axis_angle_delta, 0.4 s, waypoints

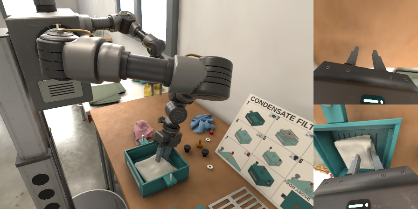R 353 -259 862, -30 -6 -95, 93 21 -30, 33. L 545 220 907, -1 0 -100, -98 17 1, 40. Base. Camera 81 -813 1454, 36 80 -48, 91 -41 0

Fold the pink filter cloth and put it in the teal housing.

right position: 1.7 4.7 11.0; rotation: -0.07 -0.43 -0.90 21.9; gripper: 3.6
left position: 0.0 0.0 0.0
base: 0.0 0.0 0.0
